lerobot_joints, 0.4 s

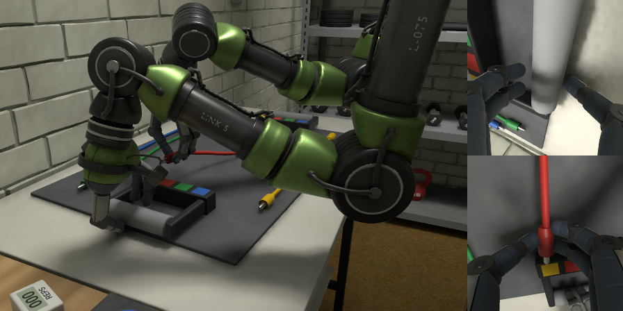R joints -48 26 89 -28 -90 -134, 493 163 69, -6 0 -100, -100 7 6, 10, tips 0 -13 144, 12 14 146, -12 13 146. L joints 22 1 118 -13 -104 -110, 457 331 34, 18 -40 -90, -1 91 -40, 42, tips 0 30 145, 12 -29 147, -12 -29 146. Torso joints 588. Base. Camera 34 751 349, 45 -81 -36, -87 -49 1
{"right_j1.pos": -47.7, "right_j2.pos": 25.8, "right_j3.pos": 88.8, "right_j4.pos": -28.2, "right_j5.pos": -89.9, "right_j6.pos": -134.4, "right_grip.pos": 8, "right_thumb_x.pos": 0.0, "right_thumb_y.pos": -13.2, "right_thumb_z.pos": 143.6, "right_index_x.pos": 11.5, "right_index_y.pos": 13.5, "right_index_z.pos": 146.4, "right_middle_x.pos": -11.5, "right_middle_y.pos": 13.2, "right_middle_z.pos": 146.2, "left_j1.pos": 21.6, "left_j2.pos": 0.5, "left_j3.pos": 117.9, "left_j4.pos": -12.9, "left_j5.pos": -104.3, "left_j6.pos": -110.1, "left_grip.pos": 34, "left_thumb_x.pos": 0.0, "left_thumb_y.pos": 30.3, "left_thumb_z.pos": 145.2, "left_index_x.pos": 11.5, "left_index_y.pos": -29.4, "left_index_z.pos": 146.6, "left_middle_x.pos": -11.5, "left_middle_y.pos": -29.0, "left_middle_z.pos": 146.3, "t1.pos": 587.8, "forward.pos": 0.0, "left.pos": 0.0, "turn_left.pos": 0.0}

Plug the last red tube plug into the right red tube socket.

{"right_j1.pos": -49.1, "right_j2.pos": 21.7, "right_j3.pos": 89.1, "right_j4.pos": -24.8, "right_j5.pos": -85.8, "right_j6.pos": -137.1, "right_grip.pos": 0, "right_thumb_x.pos": 0.0, "right_thumb_y.pos": 11.9, "right_thumb_z.pos": 130.5, "right_index_x.pos": 11.5, "right_index_y.pos": -10.5, "right_index_z.pos": 134.3, "right_middle_x.pos": -11.5, "right_middle_y.pos": -9.8, "right_middle_z.pos": 135.2, "left_j1.pos": 21.5, "left_j2.pos": 0.4, "left_j3.pos": 117.7, "left_j4.pos": -12.9, "left_j5.pos": -103.9, "left_j6.pos": -109.9, "left_grip.pos": 34, "left_thumb_x.pos": 0.0, "left_thumb_y.pos": 30.6, "left_thumb_z.pos": 145.2, "left_index_x.pos": 11.5, "left_index_y.pos": -29.9, "left_index_z.pos": 146.2, "left_middle_x.pos": -11.5, "left_middle_y.pos": -29.4, "left_middle_z.pos": 146.3, "t1.pos": 587.9, "forward.pos": 0.1, "left.pos": 0.1, "turn_left.pos": 0.0}
